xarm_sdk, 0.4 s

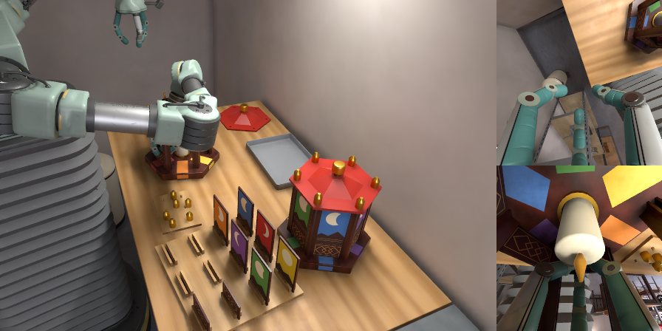R 382 -101 61, -42 -3 -91, -43 -87 23, 2, tips 0 -8 146, 7 1 146, -11 6 148. L 451 222 283, 0 0 -100, 0 -100 0, 43, tips 0 30 147, 25 -15 147, -25 -15 147. Base. Camera 60 -1008 713, 46 66 -60, 83 -55 4
right.set_servo_cartesian([381.7, -101.4, 61.0, 165.7, 20.8, -31.1])
right.set_gripper_position(15)
right.move_thumb(0.0, -7.8, 146.1)
right.move_index(7.3, 1.3, 145.6)
right.move_middle(-10.8, 6.4, 147.7)
left.set_servo_cartesian([450.8, 221.8, 282.7, -180.0, 0.1, 0.1])
left.set_gripper_position(260)
left.move_thumb(0.0, 30.2, 146.8)
left.move_index(25.5, -14.7, 146.9)
left.move_middle(-25.5, -14.7, 146.9)
base.move(0.0, 0.0, 0.0)

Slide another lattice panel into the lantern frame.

right.set_servo_cartesian([380.6, -101.3, 57.0, 165.7, 20.9, -31.1])
right.set_gripper_position(107)
right.move_thumb(0.0, -17.2, 146.6)
right.move_index(15.4, 9.4, 146.5)
right.move_middle(-14.4, 8.4, 146.5)
left.set_servo_cartesian([450.5, 221.5, 282.9, -179.9, 0.1, 0.0])
left.set_gripper_position(261)
left.move_index(25.7, -15.0, 147.0)
left.move_middle(-25.8, -14.9, 147.0)
